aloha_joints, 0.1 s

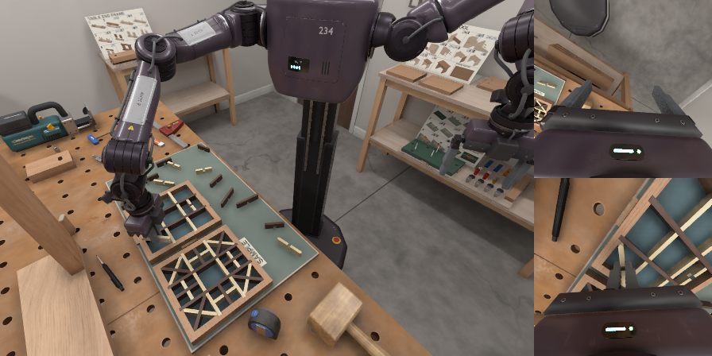R joints 88 27 -119 53 -64 16 14, 608 -283 60, 0 0 -100, -96 -26 0, 7. L joints 14 129 -19 125 -65 29 120, 330 433 290, 0 0 -100, 0 100 0, 110. Torso joints 877. Base. Camera 906 192 702, -67 -29 -68, -38 92 -2
[0.244, 2.253, -0.338, 2.175, -1.136, 0.514, 2.087, 1.00, 1.528, 0.478, -2.068, 0.921, -1.120, 0.271, 0.250, 0.07, 0.877, 0.000, 0.000, 0.000]

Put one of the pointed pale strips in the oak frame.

[0.244, 2.253, -0.339, 2.175, -1.136, 0.514, 2.087, 1.00, 1.524, 0.481, -2.067, 0.930, -1.112, 0.259, 0.257, 0.00, 0.877, 0.000, 0.000, 0.000]
